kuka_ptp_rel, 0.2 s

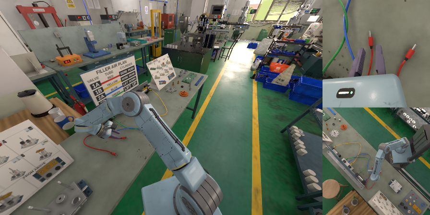R joints -22 56 42 83 -87 118 -47, 471 303 59, -7 -63 -78, -99 12 -1, 26. Torso joints 496. Camera 20 159 641, 71 -23 -66, -31 -95 0

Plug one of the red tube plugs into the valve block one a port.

PTP_REL {A1 0.63, A2 0.21, A3 0.20, A4 0.17, A5 0.37, A6 -0.43, A7 0.96}
